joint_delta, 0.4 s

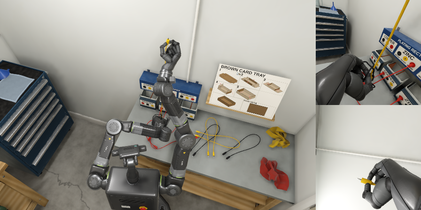R joints 158 11 -75 40 -145 52 -23, 488 -150 925, 62 44 65, 58 -82 -1, 1, tips 18 35 106, 19 56 107, 7 45 63, -10 43 56, -22 42 50. L joints 133 -11 -98 89 -109 103 -4, 498 -134 258, 69 -33 -65, -42 -91 1, 0, tips 17 -41 108, 19 -51 109, 6 -43 74, -10 -40 66, -21 -39 60. Torso joints 195. Base. Camera -370 -179 1602, 59 5 -81, 7 -100 -1

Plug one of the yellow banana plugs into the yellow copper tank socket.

R502497501494502498497499t501515492i504484488m500500500r500500500l500500500 L458498500529472522527500t502490493i502510494m500500497r500500497l501500497 T499 B500500500
